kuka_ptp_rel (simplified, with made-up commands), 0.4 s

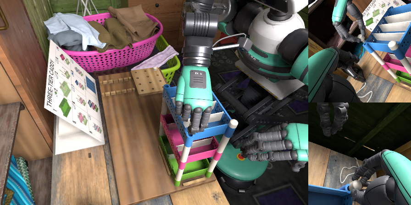R joints 127 -10 -84 45 100 -63 -3, 619 219 360, 4 4 -100, 50 87 6, 12, tips 15 34 124, 24 61 125, 6 61 125, -10 42 56, -22 41 51. L joints 46 69 14 103 104 -87 -26, 520 363 360, 17 -18 -97, -67 70 -25, 96, tips 15 12 123, 21 -106 124, 4 -106 125, -12 -107 122, -28 -104 102. Torso joints 91. Base. Camera 863 449 752, -34 -61 -72, -89 45 4

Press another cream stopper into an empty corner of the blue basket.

R: PTP_REL {A1 -0.87, A2 -0.11, A3 -1.02, A4 -0.17, A5 0.17, A6 1.24, A7 -0.42}
R: GRIP(0.2)
R: SET_thumb({thumb_x 0.8, thumb_y -0.7, thumb_z 1.1})
R: SET_middle({middle_x 0.3, middle_y -1.2, middle_z -0.8})
L: PTP_REL {A1 0.37, A2 0.17, A3 -0.27, A4 0.04, A5 0.10, A6 0.03, A7 0.16}
